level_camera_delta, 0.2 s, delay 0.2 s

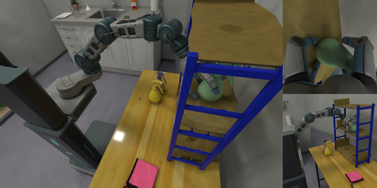R 240 398 399, 58 72 -39, 2 -49 -87, 105, tips 0 -62 157, 62 0 158, 0 62 157, -62 0 157. Camera 771, -5 73 68, 100 7 0

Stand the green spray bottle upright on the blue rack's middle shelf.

R448473535500500500499t500501500i501500500m500501500r500500500
